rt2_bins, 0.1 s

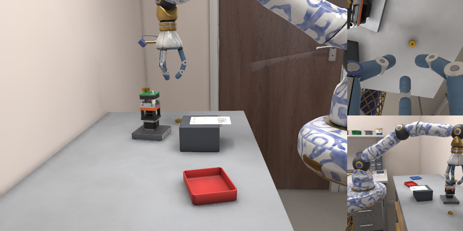R 440 -438 182, -1 1 -100, -64 -77 0, 33, tips 0 -24 146, 21 13 147, -21 13 147. Base. Camera 699 593 322, -24 -94 -26, -97 26 -4

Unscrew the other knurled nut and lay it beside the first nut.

0 138 134 129 128 128 92 196 128 128 128 128 128 128 128 128 128 128 128 128
